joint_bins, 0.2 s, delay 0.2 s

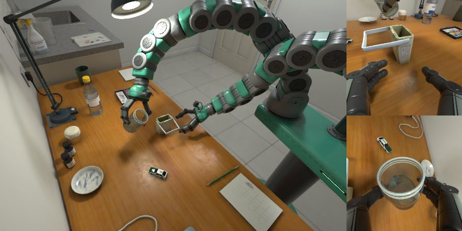R joints 36 17 -8 17 59 22 -68, 757 -327 886, 37 57 -73, 86 10 51, 60, tips 0 -42 145, 12 34 146, -12 36 147. L joints -73 18 10 26 56 -18 62, 540 -349 786, 85 -21 -49, -24 -97 -1, 72, tips 0 46 145, 12 -43 147, -12 -43 146. Camera 825 223 1415, -29 -68 -67, -93 36 4

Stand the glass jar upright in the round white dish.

120 131 129 125 132 124 162 92 128 128 128 128 128 128 128 128 128 148 121 125 137 88 131 140 151 128 128 128 128 128 128 128 128 128
